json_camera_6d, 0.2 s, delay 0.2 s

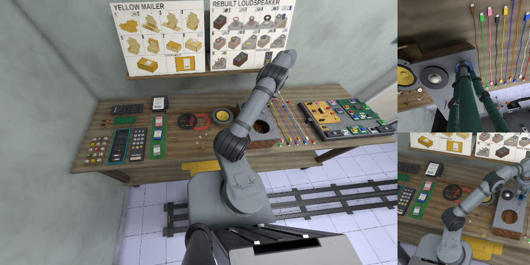R 408 -186 874, 1 53 85, 81 -50 30, 30. Base. Camera 1612, 0 -53 -85
{"arm": {"position": [0.408, -0.186, 0.874], "rotation": [-0.584, -0.688, 0.431, 0.812, -0.498, 0.304], "gripper": 0.030}, "base": [0.000, 0.000, 0.000]}

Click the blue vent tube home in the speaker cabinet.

{"arm": {"position": [0.409, -0.175, 0.891], "rotation": [-0.584, -0.687, 0.433, 0.812, -0.492, 0.315], "gripper": 0.030}, "base": [0.000, 0.000, 0.000]}
